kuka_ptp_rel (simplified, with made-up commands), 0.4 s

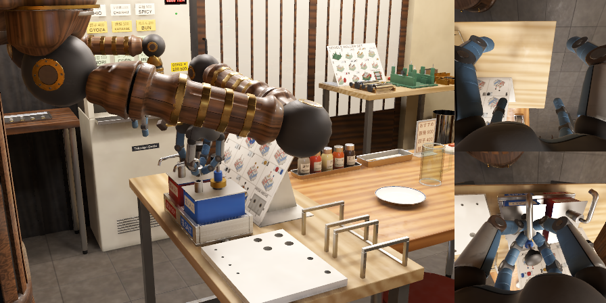R joints 26 74 -89 127 75 -86 54, 460 87 186, 0 25 -97, 70 69 18, 19, tips 0 -20 177, 19 0 178, 0 19 177, -20 0 177. L joints 93 87 -93 116 86 -88 -23, 498 570 195, 1 -1 -100, -70 71 -1, 176, tips 0 98 179, 97 0 179, 0 -98 179, -98 0 179. Torso joints 322. Base. Camera -25 -1191 639, 39 87 -29, 91 -42 -2

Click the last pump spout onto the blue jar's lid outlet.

R: PTP_REL {A1 0.48, A2 -0.59, A3 -1.44, A4 -0.08, A5 -1.20, A6 1.18, A7 0.70}
R: GRIP(4.5)
L: PTP_REL {A1 -0.02, A2 -0.02, A3 -0.05, A4 0.01, A5 -0.05, A6 0.02, A7 0.03}
L: GRIP(176.1)
